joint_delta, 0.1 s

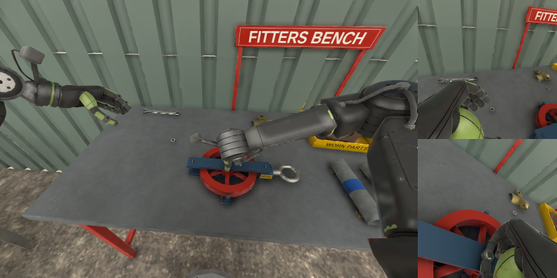R joints 105 32 -112 122 -119 88 -60, 447 -126 54, -1 1 -100, 90 -44 -1, 6, tips 17 31 106, 18 59 108, 7 44 71, -10 40 63, -21 39 56. L joints 66 52 -35 92 95 -75 34, 534 211 240, -12 -66 -74, -98 20 -1, 61, tips 15 -9 125, 21 -85 126, 4 -85 125, -12 -85 122, -27 -87 109. Torso joints 379. Base. Head -7 42. Camera 105 -9 495, 74 -9 -67, -12 -99 0

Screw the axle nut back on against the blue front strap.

R485413520402627627710494t501510495i502489494m500500498r500500497l501501498 L501500500499500500500501t500500500i500500500m500500500r500499500l500501500 B500500500
